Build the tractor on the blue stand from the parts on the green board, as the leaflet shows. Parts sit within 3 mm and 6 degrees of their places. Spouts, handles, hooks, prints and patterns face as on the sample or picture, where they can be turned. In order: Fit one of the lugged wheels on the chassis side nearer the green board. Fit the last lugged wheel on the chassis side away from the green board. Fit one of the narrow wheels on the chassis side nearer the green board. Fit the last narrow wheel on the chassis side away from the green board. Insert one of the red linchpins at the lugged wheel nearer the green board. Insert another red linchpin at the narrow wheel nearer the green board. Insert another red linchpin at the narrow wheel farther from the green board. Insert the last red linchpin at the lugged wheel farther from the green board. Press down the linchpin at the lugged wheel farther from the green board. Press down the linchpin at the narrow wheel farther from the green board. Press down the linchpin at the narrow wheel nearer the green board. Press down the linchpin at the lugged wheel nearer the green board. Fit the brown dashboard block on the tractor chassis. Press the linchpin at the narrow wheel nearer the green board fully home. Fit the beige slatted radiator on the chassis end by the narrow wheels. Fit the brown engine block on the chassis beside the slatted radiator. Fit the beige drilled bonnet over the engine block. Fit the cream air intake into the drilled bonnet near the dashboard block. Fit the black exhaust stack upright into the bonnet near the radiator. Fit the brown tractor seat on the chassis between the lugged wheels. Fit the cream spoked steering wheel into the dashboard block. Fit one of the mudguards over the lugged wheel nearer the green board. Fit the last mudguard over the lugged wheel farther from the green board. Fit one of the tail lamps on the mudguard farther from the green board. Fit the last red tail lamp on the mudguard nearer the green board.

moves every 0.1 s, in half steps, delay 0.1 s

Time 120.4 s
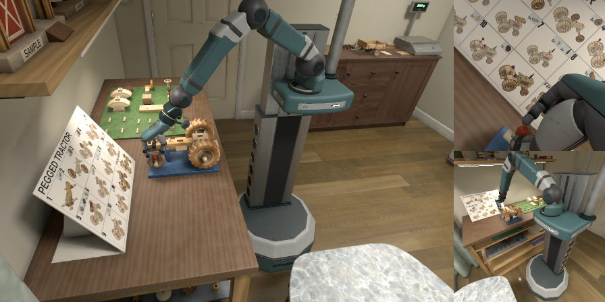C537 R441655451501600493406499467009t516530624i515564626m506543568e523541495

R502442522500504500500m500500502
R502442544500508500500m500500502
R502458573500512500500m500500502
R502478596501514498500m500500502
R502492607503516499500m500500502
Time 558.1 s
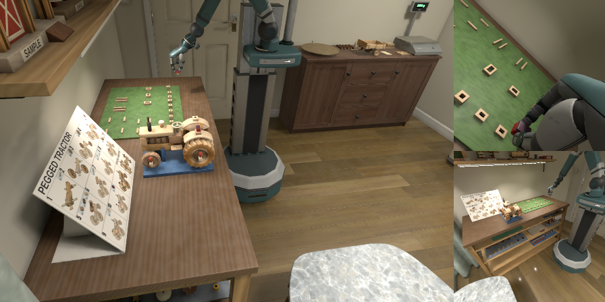C537 R439638629499600499402499481001t515535624i516558626m507544563e519516650

R542442497499500497500
R526464498
hold
hold
R498500499
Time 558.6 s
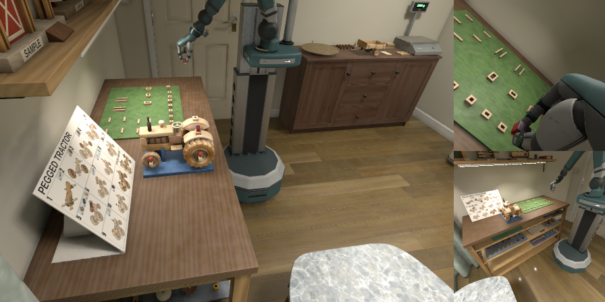C537 R449625628500600498402500481001t515535624i516558626m507545563e535509652

R500498500500500500500
B502500500
R500500500 B507500500
B515500500
B524500500
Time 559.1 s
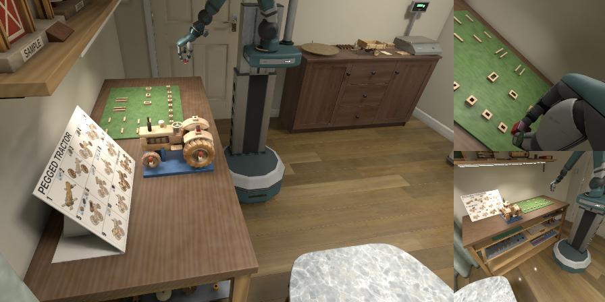C537 R449625628500600497402500481001t515535624i516558626m507545563e535509651

B532500500
B539500501
B546500501
B552500501
B558500500
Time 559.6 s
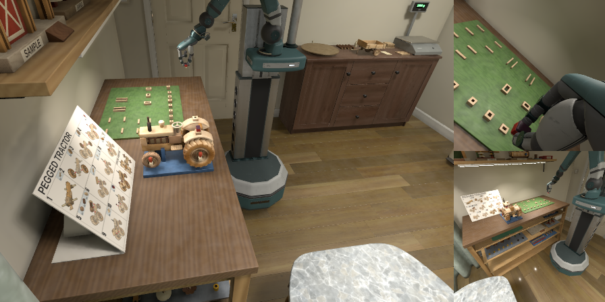C537 R452625610500600497402500481001t515535624i516558626m507545563e539509634

B563500500
B567500501
B570500501
B572500501
B573500501
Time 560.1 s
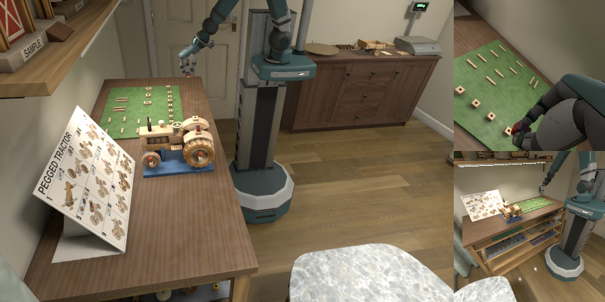C537 R458625577500600498402500480001t515535624i516558626m507545563e545509601

B574500501
B573500501
B571500500
B569500500
B566500500
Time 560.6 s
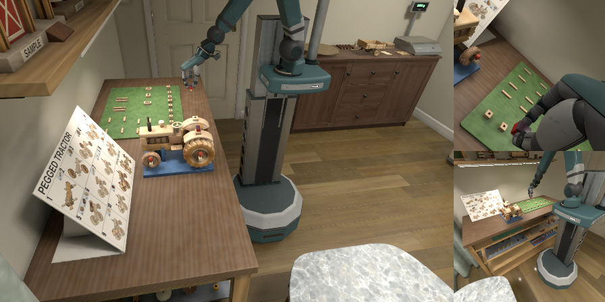C537 R465625542500600498402500480001t515535624i516558626m507545563e552509563

B561500501
B556500501
B550500501
Rt503516495 B544500500
B537500500
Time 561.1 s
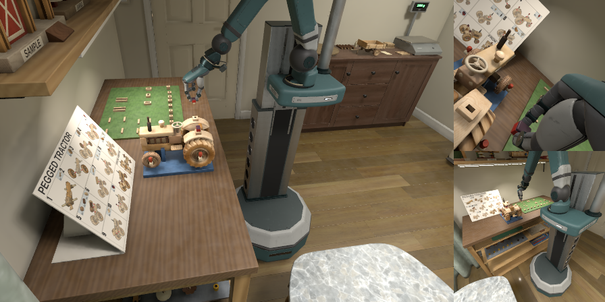C537 R472625508500600498402500480001t515535624i516558626m507545563e558509532

B529500500
B521500501
B513500500
hold
hold
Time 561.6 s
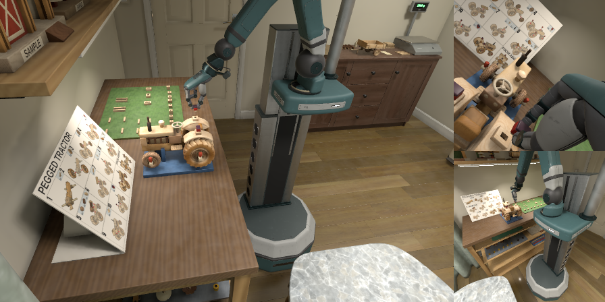C537 R475625493500600498402500480001t516535624i516558626m507545563e561509519

hold
hold
hold
hold
hold
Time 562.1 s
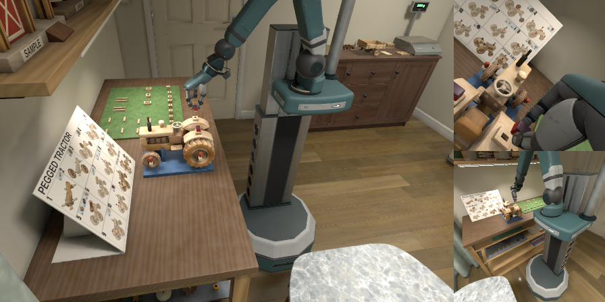C537 R475625494500600498402500480001t516535624i516558626m507545563e561509518

R500508500497502505500
R500514500494506508500
R500520500
R500520500
R500512500499500502500
